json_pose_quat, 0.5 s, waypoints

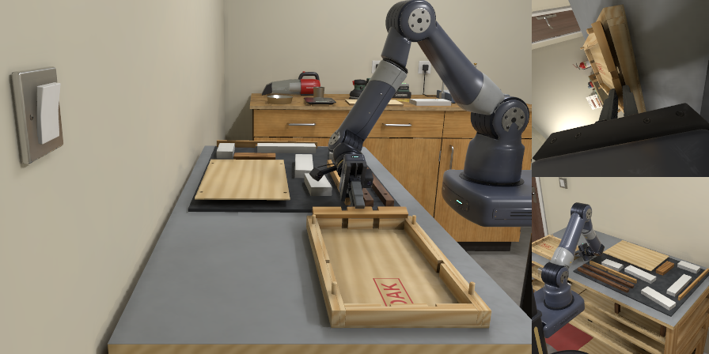R 479 272 46, 0 90 -44, 1 -44 -90, 12. Base. Camera 703 1324 409, -2 -96 -27, -100 1 1
{"arm": {"position": [0.479, 0.272, 0.046], "rotation": [0.528, -0.849, -0.004, 0.000], "gripper": 0.012}, "base": [0.000, 0.000, 0.000]}

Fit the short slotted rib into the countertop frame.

{"arm": {"position": [0.478, 0.271, 0.074], "gripper": 0.001}}
